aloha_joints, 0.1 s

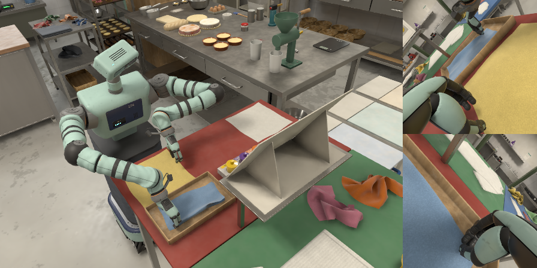R joints 109 40 -101 68 -119 56 -133, 713 -101 858, 0 0 -100, 100 3 0, 2, tips 14 35 102, 18 48 103, 3 51 104. L joints 96 54 -74 136 92 -115 140, 444 77 889, 1 0 -100, -100 1 -1, 28, tips 12 -19 104, 18 -60 105, 3 -59 105. Torso joints 153. Base. Camera 1370 -368 1828, -66 43 -62, 59 80 -7
[1.680, 0.941, -1.298, 2.367, 1.607, -2.015, 2.451, 0.34, 0.012, -0.019, 0.104, 0.018, -0.060, 0.105, 0.003, -0.059, 0.105, 1.906, 0.703, -1.765, 1.188, -2.079, 0.978, -2.327, 0.03, 0.014, 0.035, 0.102, 0.018, 0.048, 0.103, 0.003, 0.051, 0.104, 0.153, 0.000, 0.000, 0.000]

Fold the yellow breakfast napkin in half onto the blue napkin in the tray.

[1.686, 0.933, -1.310, 2.381, 1.614, -2.024, 2.478, 0.35, 0.013, -0.020, 0.104, 0.018, -0.060, 0.105, 0.003, -0.058, 0.105, 1.902, 0.700, -1.761, 1.173, -2.068, 0.969, -2.351, 0.20, 0.012, 0.025, 0.105, 0.018, 0.054, 0.106, 0.003, 0.054, 0.105, 0.153, 0.000, 0.000, 0.000]
